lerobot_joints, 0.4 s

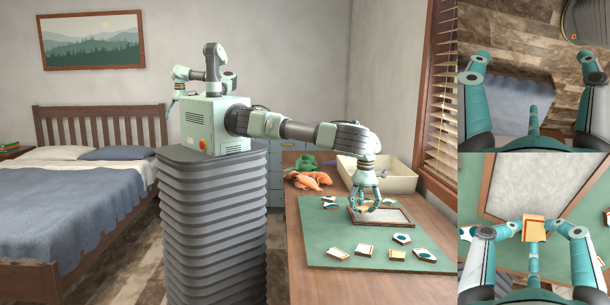R joints 78 80 -93 111 -124 91 -41, 378 -455 66, 0 0 -100, -71 -71 0, 40, tips 0 -28 146, 24 14 147, -24 14 146. L joints 110 23 67 110 26 121 91, 165 587 323, 0 0 -100, 0 -100 0, 142, tips 0 82 147, 71 -41 147, -71 -41 147. Torso joints 368. Base. Camera -708 -1206 584, 54 81 -23, 83 -56 -3
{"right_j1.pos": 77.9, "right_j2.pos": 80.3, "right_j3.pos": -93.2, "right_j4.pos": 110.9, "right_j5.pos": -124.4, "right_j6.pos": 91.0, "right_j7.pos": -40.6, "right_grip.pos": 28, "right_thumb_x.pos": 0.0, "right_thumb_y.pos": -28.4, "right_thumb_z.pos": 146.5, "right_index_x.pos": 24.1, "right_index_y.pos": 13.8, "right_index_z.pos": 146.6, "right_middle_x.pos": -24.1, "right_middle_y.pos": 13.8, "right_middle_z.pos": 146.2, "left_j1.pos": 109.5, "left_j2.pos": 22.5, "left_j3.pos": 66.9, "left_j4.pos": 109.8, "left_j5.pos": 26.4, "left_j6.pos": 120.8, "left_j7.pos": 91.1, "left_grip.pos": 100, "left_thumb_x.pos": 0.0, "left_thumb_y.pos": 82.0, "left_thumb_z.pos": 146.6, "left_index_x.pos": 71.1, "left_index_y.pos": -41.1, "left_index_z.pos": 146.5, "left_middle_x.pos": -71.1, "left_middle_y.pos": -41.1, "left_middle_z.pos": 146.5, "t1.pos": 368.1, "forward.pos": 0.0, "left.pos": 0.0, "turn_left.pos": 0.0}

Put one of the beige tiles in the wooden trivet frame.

{"right_j1.pos": 83.3, "right_j2.pos": 72.3, "right_j3.pos": -98.7, "right_j4.pos": 108.8, "right_j5.pos": -123.8, "right_j6.pos": 90.8, "right_j7.pos": -90.4, "right_grip.pos": 18, "right_thumb_x.pos": 0.0, "right_thumb_y.pos": -21.4, "right_thumb_z.pos": 144.4, "right_index_x.pos": 17.0, "right_index_y.pos": 8.3, "right_index_z.pos": 143.7, "right_middle_x.pos": -18.1, "right_middle_y.pos": 10.7, "right_middle_z.pos": 143.9, "left_j1.pos": 109.7, "left_j2.pos": 22.6, "left_j3.pos": 66.9, "left_j4.pos": 109.7, "left_j5.pos": 26.3, "left_j6.pos": 120.8, "left_j7.pos": 91.1, "left_grip.pos": 100, "left_thumb_x.pos": 0.0, "left_thumb_y.pos": 82.0, "left_thumb_z.pos": 146.6, "left_index_x.pos": 71.1, "left_index_y.pos": -41.1, "left_index_z.pos": 146.5, "left_middle_x.pos": -71.1, "left_middle_y.pos": -41.1, "left_middle_z.pos": 146.5, "t1.pos": 367.3, "forward.pos": 0.0, "left.pos": 0.1, "turn_left.pos": 0.0}
